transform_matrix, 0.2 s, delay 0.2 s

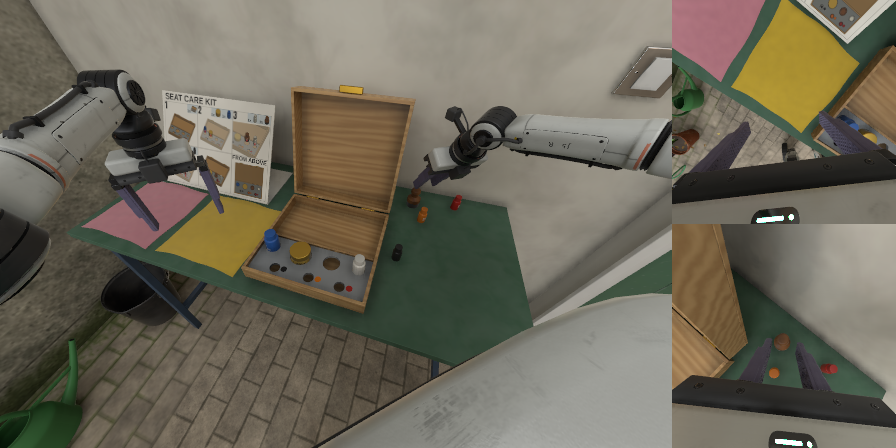R 564 -508 112, 52 -9 -85, -17 -98 0, 45. L 648 115 149, 0 0 -100, 0 -100 0, 128. Base. Head -24 46. Camera 143 -33 536, 63 -28 -72, -41 -91 0
right matrix: 0.839 -0.174 0.516 0.564 -0.149 -0.985 -0.090 -0.508 0.524 -0.002 -0.852 0.112; gripper: 0.045
left matrix: 1.000 0.000 0.001 0.648 0.000 -1.000 -0.001 0.115 0.001 0.001 -1.000 0.149; gripper: 0.128
base: 0.000 0.000 0.000
head: -0.419 0.804

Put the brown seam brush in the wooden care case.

right matrix: 0.838 -0.176 0.517 0.566 -0.150 -0.984 -0.093 -0.507 0.525 0.000 -0.851 0.107
